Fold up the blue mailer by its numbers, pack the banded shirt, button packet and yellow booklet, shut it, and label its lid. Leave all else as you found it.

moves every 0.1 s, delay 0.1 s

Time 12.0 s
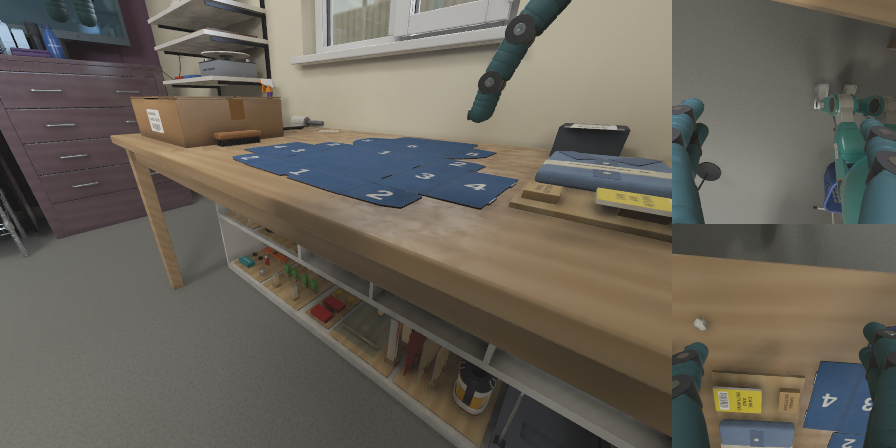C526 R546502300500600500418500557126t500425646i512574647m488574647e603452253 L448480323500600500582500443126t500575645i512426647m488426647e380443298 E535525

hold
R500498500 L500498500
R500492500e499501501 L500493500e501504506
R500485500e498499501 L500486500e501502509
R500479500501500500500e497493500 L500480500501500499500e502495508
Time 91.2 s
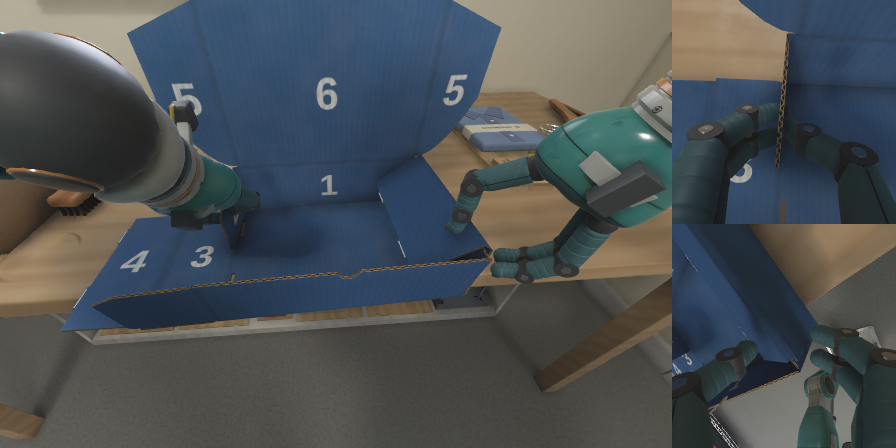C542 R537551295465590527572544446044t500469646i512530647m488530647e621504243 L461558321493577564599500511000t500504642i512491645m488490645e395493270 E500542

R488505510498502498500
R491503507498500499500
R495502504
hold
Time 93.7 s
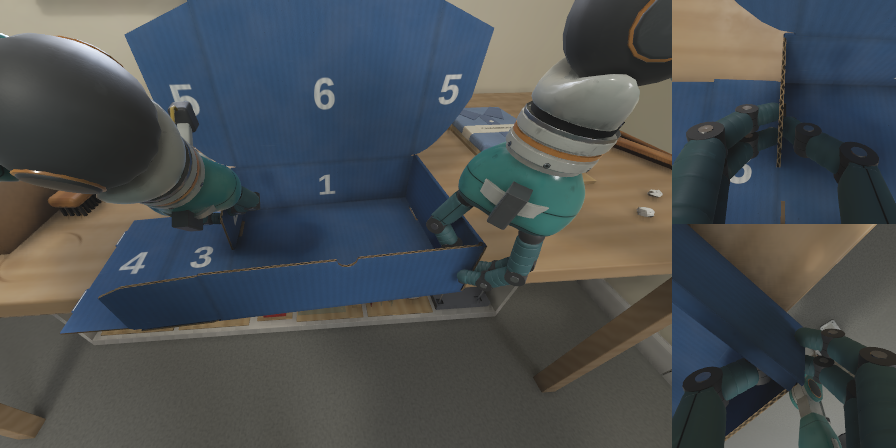C542 R535561299488599511577516438000t500497637i512517643m488511642e609507257 L461558321493577564599500511000t500504642i512490645m488490645e395493271 E500542

R501508499507500510500t500506497
R501508499506500510500
R501508499505500509500
R501508499503501506500
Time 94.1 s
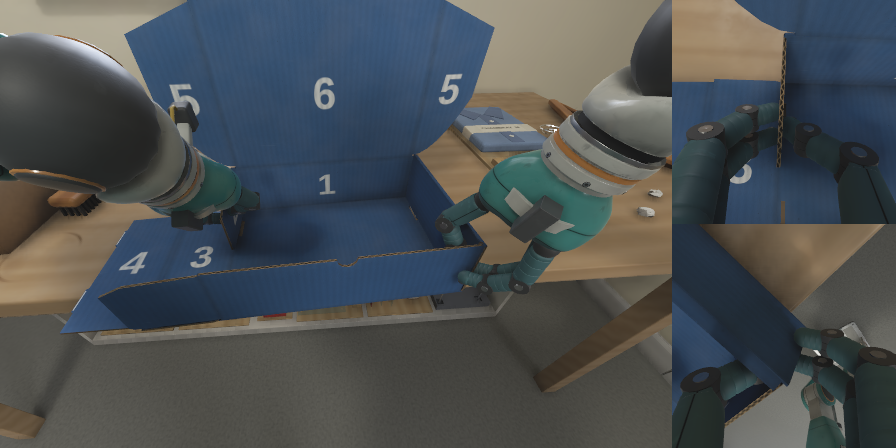C542 R536560298476595520574531441002t500494638i512516642m488510642e615507249 L461558321493577564599500511000t500504642i512490645m488490645e395493271 E500542

R500508500501501504500
R499508500500500502500
hold
hold
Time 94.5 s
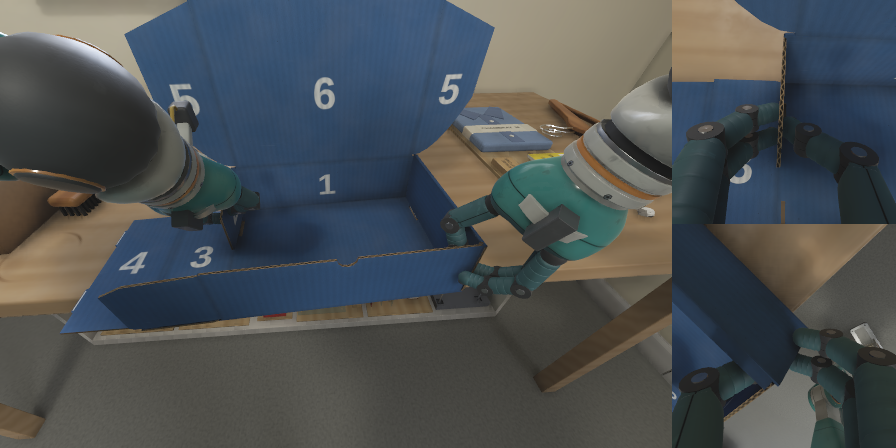C542 R536560298473594523573535442002t500493639i512515642m488509642e616507247 L461558321493577564599500511000t500504642i512490645m488490645e395493271 E500542

R499507501 Lt500489494i500508497m500511495
R499506501 L499506498t500501500i500501500m500501500
R499505501 L499505499t500501500i500499500m500499500
R499504501 L500503499t500502500i500498500m500498500
R499503500 L500499500t500503500i500496500m500496500
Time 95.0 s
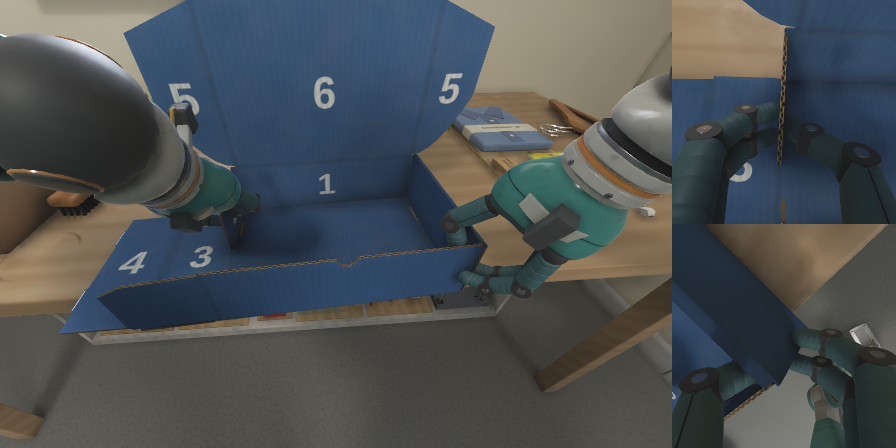C542 R536560298473594523573535442002t500493639i512515643m488510642e616507247 L461559320493578563599500511001t500507642i512488646m488488645e395493270 E500542

L500496500t500507501i500495500m500494500
R499503500t500516493i500483495m500488496 L500488497t500509502i500495500m500493501
L501478494t500508502m500494501
R500503500 L505464490499501498500t500506502i500498501
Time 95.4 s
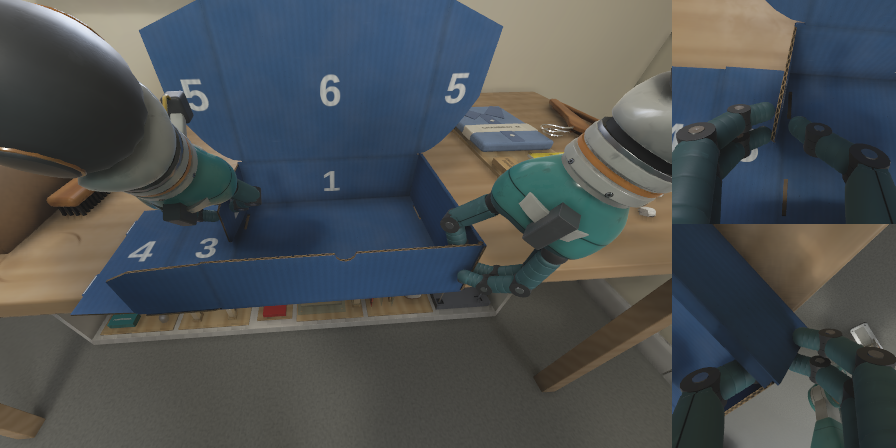C542 R536560298473594523573535441001t500493640i512515644m488508643e616507247 L461553319493577563599500511016t500515644i512483646m488481646e394491271 E500542

Rt500518490i500480493m500488495 L512456488499503495500t500499502i500503501m500503501
L527465491498507489500t500497501m500510501
L543480495497511482500t500496500i500505500m500510500
L555490499496515476500t500496500i500505500m500506500e501504500
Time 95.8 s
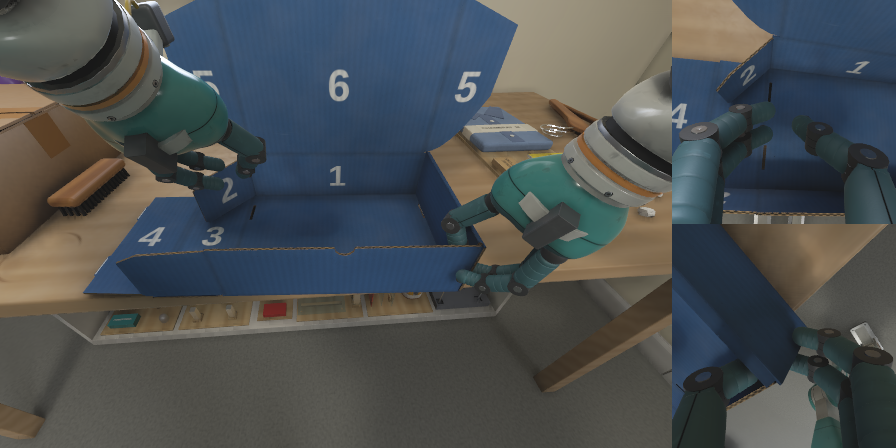C542 R536560298473594523573535441000t500494641i512515645m488507643e616507247 L473538315512579561599483502011t500514646i512486647m488487647e392485272 E500542

L561496500496517473500t500496499i500503499m500502499e503510499
L563498501496517472500t500490496i500508497m500506497
L563498502496517473500t500498499i500502499m500503499
L560500503496516475500t500496498i500504498m500505498
